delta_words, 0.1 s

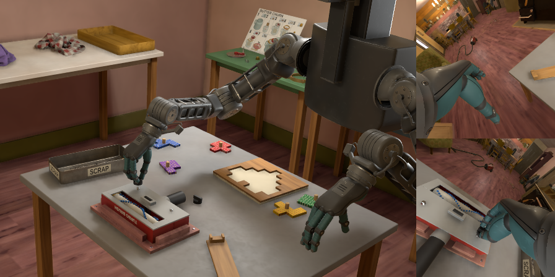R -166 842 1627, 0 100 0, -73 0 -68, 7, tips 15 35 125, 23 57 126, 7 57 125, -10 44 55. L 303 684 1096, 0 100 0, 84 0 54, 96, tips 15 12 123, 21 -106 124, 4 -106 125, -13 -107 122. Base. Camera 947, 2 39 92, 100 -6 0

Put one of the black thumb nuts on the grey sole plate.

R down 11 near 1 tipaway 0 close 7t502519493i499492497m499495498r500500500 L right 0 B500500500
